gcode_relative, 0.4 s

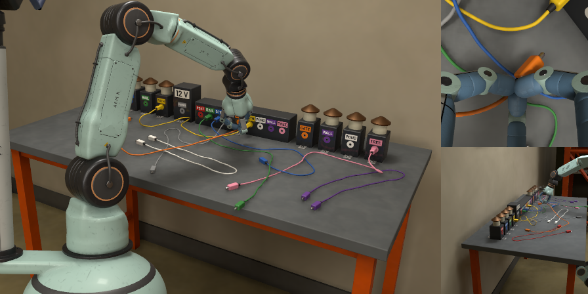R 406 -357 61, 40 -10 -91, -24 -97 0, 1, tips 0 -7 132, 8 4 129, -6 7 133. Base. Camera -1051 -278 582, 93 -1 -37, -1 -100 2

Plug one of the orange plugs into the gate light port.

G91 G1 X-28.0 Y-79.2 Z-7.2 A-7.7 B-4.1 C3.1 S0.0
M100 (thumb) 0.0 1.3 -0.4
M100 (index) -0.9 -0.4 -0.5
M100 (middle) 1.0 -1.2 -0.4
